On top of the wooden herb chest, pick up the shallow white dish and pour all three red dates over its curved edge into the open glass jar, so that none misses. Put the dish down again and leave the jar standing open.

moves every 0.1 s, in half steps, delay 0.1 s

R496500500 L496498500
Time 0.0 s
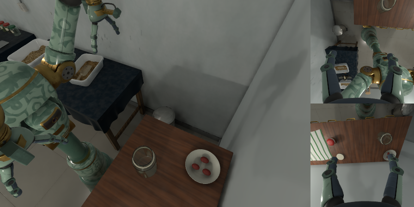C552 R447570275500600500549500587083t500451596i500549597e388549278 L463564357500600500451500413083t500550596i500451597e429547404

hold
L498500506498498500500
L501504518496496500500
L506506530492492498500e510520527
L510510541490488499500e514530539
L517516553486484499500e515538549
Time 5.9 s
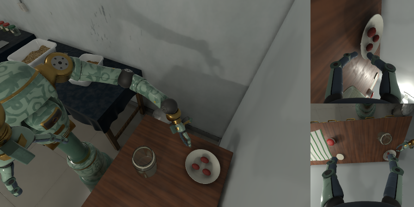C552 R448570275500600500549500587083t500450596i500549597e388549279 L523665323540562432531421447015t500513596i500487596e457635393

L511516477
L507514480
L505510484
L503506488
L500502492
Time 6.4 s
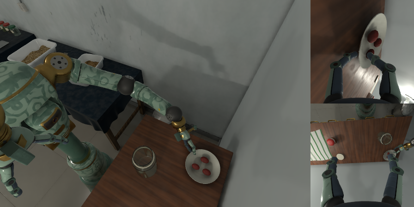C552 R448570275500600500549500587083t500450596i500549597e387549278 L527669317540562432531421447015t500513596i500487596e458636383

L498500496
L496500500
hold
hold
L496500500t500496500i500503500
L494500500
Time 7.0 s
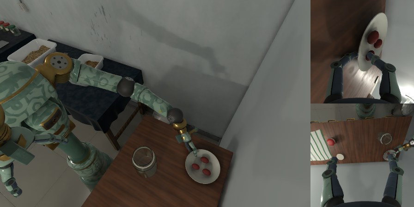C552 R447570275500600500549500587083t500450596i500549597e388549278 L528670316540562432531421447014t500513596i500488596e459635381

L494502502t500495500i500503501
L494502502t500496500i500504500
L494502502t500496500i500504500
Lt500496500i500504500
Lt500495500i500499500
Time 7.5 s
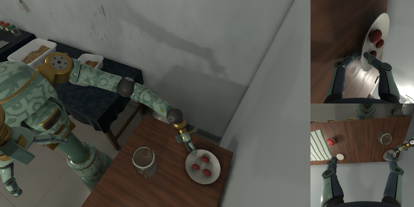C552 R448570275500600500549500587083t500450596i500549597e388549279 L528671316540562432531421447002t500507596i500494596e458636382

Lt500485492i500519488
L496494500t500474477i500533465
L494490500t500469464i500535445
L494484500t500471467i500535447
L496480502i500536447
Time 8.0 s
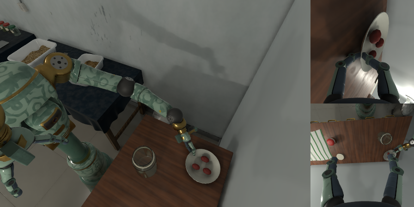C552 R448570275500600500549500587083t500450596i500549597e388549279 L528671316540562432531421447000t500503595i500496595e458636382

L496476500t500472470i500536449
L494478500
L494486500
L496492500
hold
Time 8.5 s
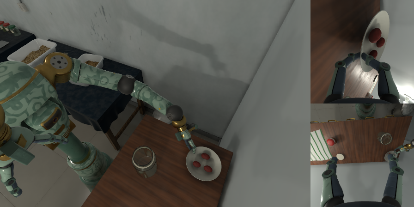C552 R448570275500600500549500587083t500450596i500549597e387549278 L527666317540562432531421447000t500503594i500496594e459634384

hold
L494484500500502500500
L492468502
L488450505500504498500
L482438507502508498500
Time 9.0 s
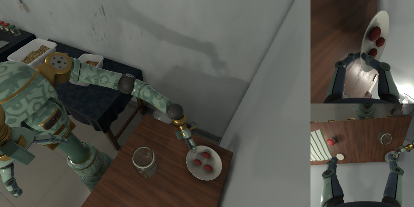C552 R448570275500600500549500587083t500450596i500549597e387549278 L527663317539562432531421447000t500503594i500496594e460633385

L473424514504514498500
L463414520506520498500
L453418523506528498500
L447430525508532496500
L448444527508532496500
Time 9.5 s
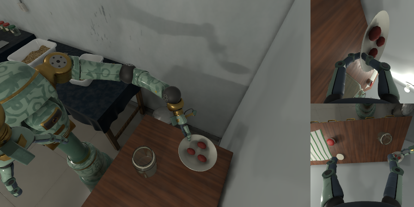C552 R448570275500600500549500587083t500450596i500549597e387549278 L520643321530564429520423439000t500503594i500496594e461626395

L448456527508532494500
L447470525508532494500
L447482523506532494500
L451490519506530496500
L457498517506526496500
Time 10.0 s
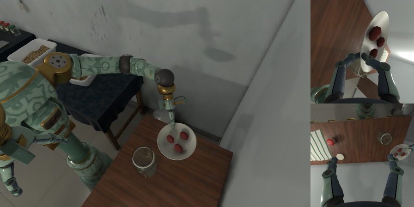C552 R448570275500600500549500587083t500450596i500549597e388549278 L506633328511568427496427432000t500503594i500496594e459622404

L465502512504520496500
L471502510502516496500
L476500507502514496500
L482500505502510498500t500472472i500536448
hold
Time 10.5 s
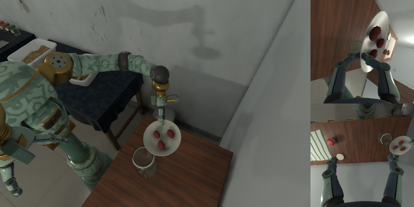C552 R448570275500600500549500587083t500450596i500549597e388549278 L498634332500570429480430431000t500503594i500496594e458621409

hold
hold
L496498498504500494500
L494498498507502488500
L494496498509502485500
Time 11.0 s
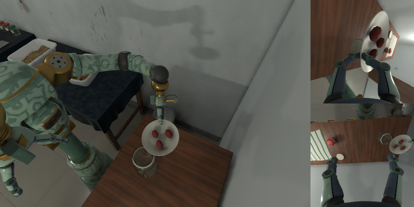C552 R448570275500600500549500587083t500450596i500549597e388549278 L497634332500571430478432430000t500503594i500496594e457621409

L494496498509502485500
L494496498509500487500
L494494496507500490500
L492492496507500490500
L492490496509500487500
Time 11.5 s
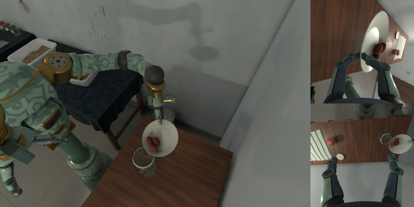C552 R448570275500600500549500587083t500450596i500549597e388549279 L497634332508576436469441426000t500503594i500496594e458620409

L492488496509500487500
L492488496507500490500
L492490496508500492500
L494490496508500492500
L494492496506500492500
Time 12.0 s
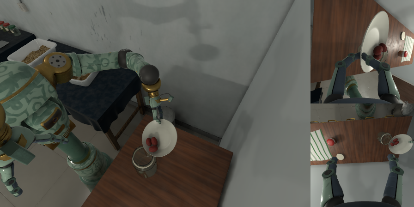C552 R448570275500600500549500587083t500450596i500549597e388549279 L496631332516580442464450421000t500503594i500496594e459618408

L494494496504500494500
L494496498
hold
hold
L494492498506500494500
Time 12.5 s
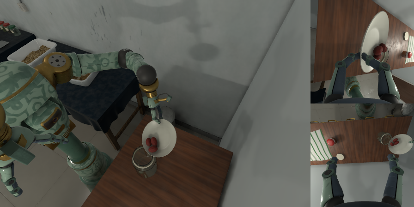C552 R448570275500600500549500587083t500450596i500549597e388549279 L495631331520581444462454420000t500503594i500496594e459617408

L492488494509500489500
L490486493511500487500i500535447
L490484493511500487500
L490486493509500487500
L490488493509500487500
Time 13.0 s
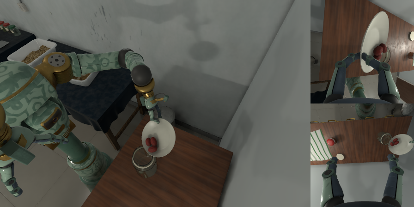C552 R448570275500600500549500587083t500450596i500549597e388549279 L494628330527583451458464417000t500503594i500496594e460616406

L490488495507500490500
L492490494508500492500
L492492496508500492500
L490490495508500492500
L490490495508500492500
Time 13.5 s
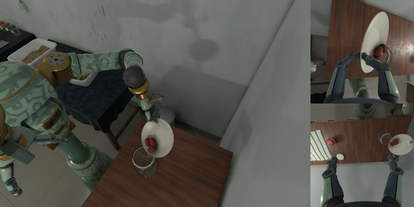C552 R448570275500600500549500587083t500450596i500549597e388549279 L493626329535583457455475414000t500503594i500496594e462614403

L490490495507500490500
L490492495507500490500
L490490495506500492500
L490490495506500492500
L490492495508500492500
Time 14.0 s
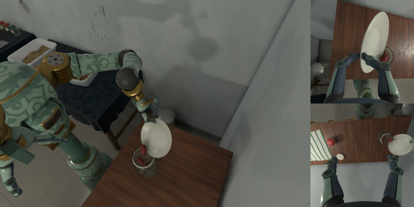C552 R448570275500600500549500587083t500450596i500549597e388549279 L491624328542583463453485413000t500503594i500496594e463613401

L490492495508500492500
L490492495506500492500
L492494496506500494500
L492494496504500496500
L494496498502500496500
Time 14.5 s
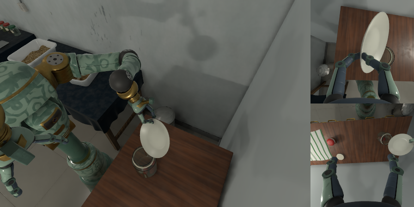C552 R448570275500600500549500587083t500450596i500549597e388549279 L490622326548581468452493412000t500503594i500496594e464612398

hold
L496498500
hold
hold
hold
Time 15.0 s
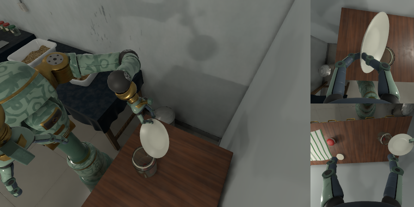C552 R448570275500600500549500587083t500450596i500549597e388549279 L490622326550581468452495412000t500503594i500496594e464612398

hold
hold
hold
hold
L506500500496496504500
